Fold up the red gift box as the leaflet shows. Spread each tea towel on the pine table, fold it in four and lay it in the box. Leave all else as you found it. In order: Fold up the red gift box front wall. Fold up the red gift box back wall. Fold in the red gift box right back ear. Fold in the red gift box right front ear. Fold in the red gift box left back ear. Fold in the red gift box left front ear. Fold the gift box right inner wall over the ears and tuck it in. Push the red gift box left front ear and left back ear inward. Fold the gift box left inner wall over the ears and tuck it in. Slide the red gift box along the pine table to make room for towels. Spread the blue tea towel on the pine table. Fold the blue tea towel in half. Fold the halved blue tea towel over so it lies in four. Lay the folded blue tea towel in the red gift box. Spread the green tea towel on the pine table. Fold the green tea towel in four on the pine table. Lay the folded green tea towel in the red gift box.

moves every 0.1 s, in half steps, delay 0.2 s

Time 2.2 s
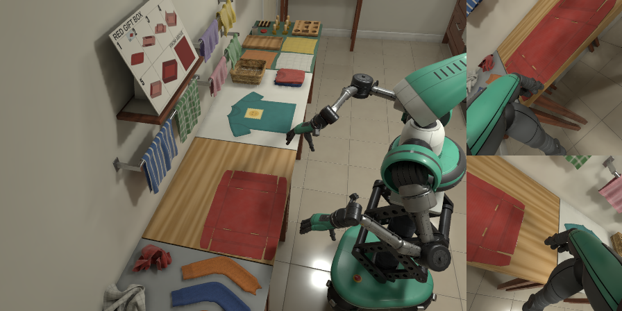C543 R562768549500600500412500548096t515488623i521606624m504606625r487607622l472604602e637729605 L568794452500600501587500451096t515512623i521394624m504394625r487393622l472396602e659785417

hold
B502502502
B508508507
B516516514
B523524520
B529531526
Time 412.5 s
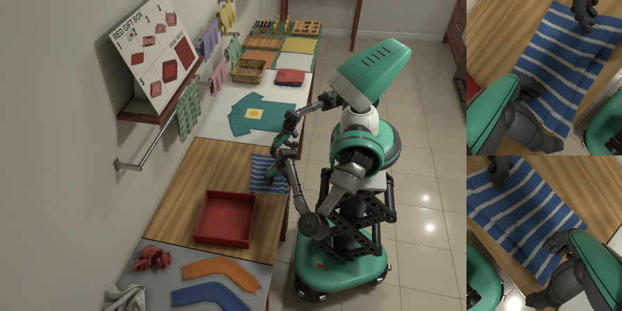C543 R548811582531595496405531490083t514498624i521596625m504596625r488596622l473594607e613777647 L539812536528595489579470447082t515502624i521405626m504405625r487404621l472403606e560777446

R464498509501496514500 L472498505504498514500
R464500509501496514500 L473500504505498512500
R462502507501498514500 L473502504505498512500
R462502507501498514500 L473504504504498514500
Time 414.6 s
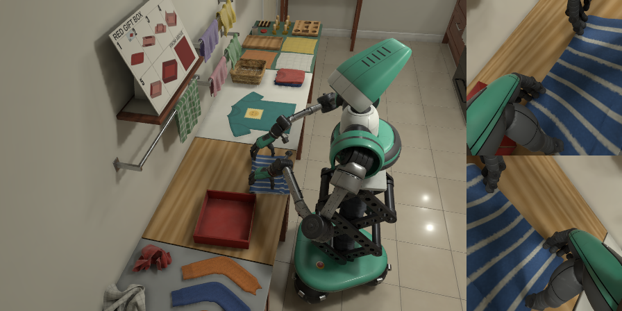C543 R522818587499600500401498484083t514498624i521596625m504596625r488596622l473594607e614779645 L520818540499600501585501448083t515502624i521405626m504405625r487404621l472403606e564778444

R500512500 L500512500
R500508500 L500510500
R501506498 L500506500
L500506500
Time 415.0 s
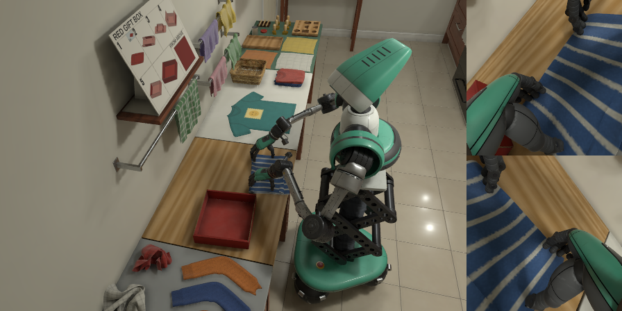C543 R522820587498600500401498484084t514497624i521596625m504596625r488596622l473594607e614779645 L520821540499600501585501448083t515503624i521405626m504405625r487404621l472403606e564779444

Rt501501500
Rt501501501m501499500 L501504498
R500504500
Rt502501501m501499501
Ri499500500 L500504500
R503504500
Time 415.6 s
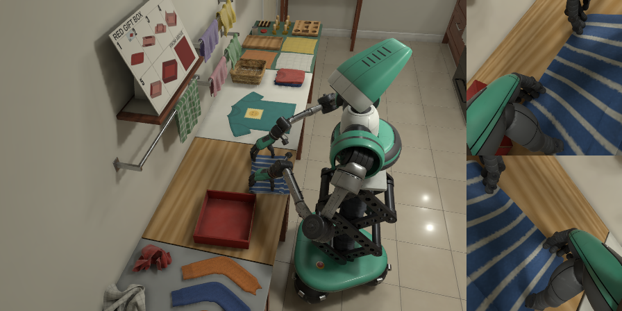C543 R522820587499600500401499484084t514497624i521596625m504596625r488596622l473594607e614780645 L520821540499600500585501448083t515502624i521405626m504404625r487404621l472403606e564779444

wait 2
Ri501500500 Lm501499501
Rm499500500 Lr500499500
R507504498 L504504498t500499501
R514504496500502500500 L508504496
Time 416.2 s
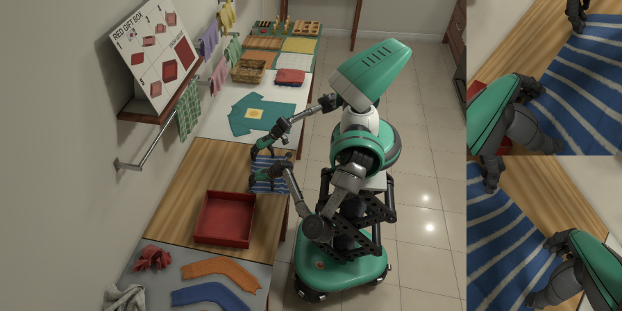C543 R522820587498600500401498484083t515498625i521596625m504596626r488596622l473594607e614779645 L520821540499600500585501448083t515502624i521405626m504404626r487404621l472403606e564779444

R519504495 L513504498500502500500
R525504495498504499500 L517504496500504500500m500499499r500502500l500501500
R528504495500504500500m500499499 L519504495t501494500i500504500m500501499r500505500l500504502
R531504495500504500500t502499499 L521504494502504501500t501486501i499508501m500504500
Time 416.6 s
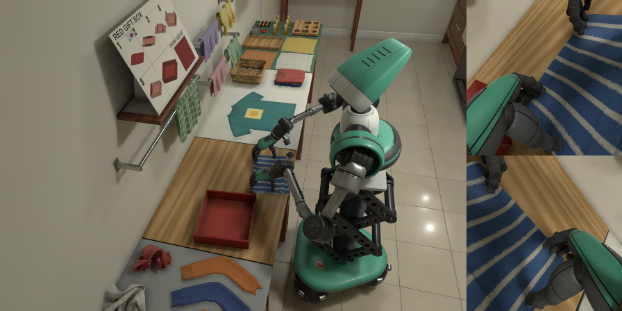C543 R526820586499600500401499486082t515499625i521596625m503596626r488596622l473594607e616780646 L522820539499600500585501447082t514500625i521405626m505403626r487403621l472404606e565778443

R532502493500504500500 L521504494502504501500t502480500i499511501m500506500
R532502493500504500500 L521504497500504500500t502487500i500507500r500503500l500503501
R531504492500504500500t501498500 L519504495500504500500t503512499i500492499m499498500r500496500l500496498
R529504493500504500500m500501501 L519504495500504500500t503520498
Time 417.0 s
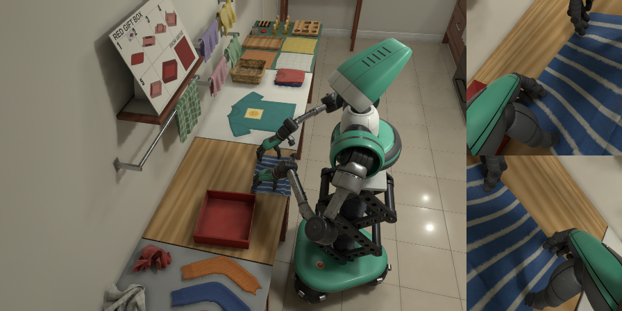C543 R532820585498600500401498489082t516499624i521596625m504595625r488596622l473594607e620779647 L526820538499600501583502445060t513486625i520415626m505408625r487408621l472408608e567777441

R529502493500504500500t500498500 L519504495500504500500t503524498
R529504493500504500500 L519502495502504501500t502516497l500499500
R531504495500504500500 L519502495502504501500
R532502493500504500500m501500500 L521502497500504500500
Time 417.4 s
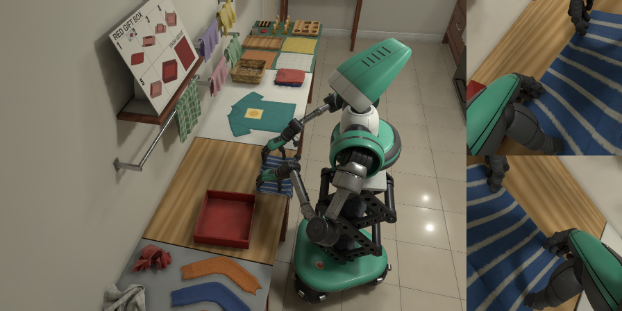C543 R538820584498600500400498492083t516498624i521596625m504596626r488596622l473594607e624779647 L530820538499600501582502442087t516507624i521404625m504405626r487404621l472403606e568777439

R532504493500504500500 L519502495500504500500t500500499
R529504493498504499500m501499500 L519502495500504500500t500498500l500499500
R526504493498504499500t500499500 L517502496t500496501m501500500
R525504495500504500500 L515502497500502500500t499495501
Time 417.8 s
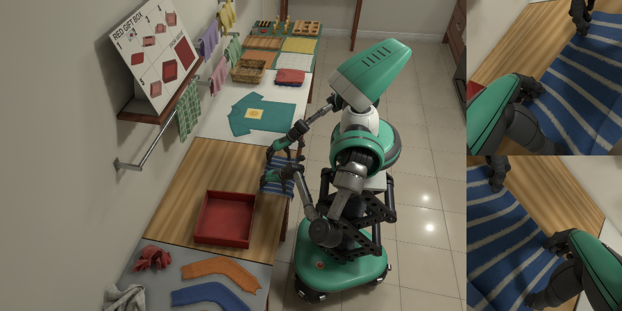C543 R544820583498600500400498495083t515498624i521596625m504596625r488596622l473594607e627779648 L534821537498600501580502440091t516510622i521404625m504404625r487404621l472404606e570776437

R521504497 L513502498t500495501
R515502497501502498500m499499499 L508504499500502500500t500496501
L504504498t501497501
R503504500 Lt501497501
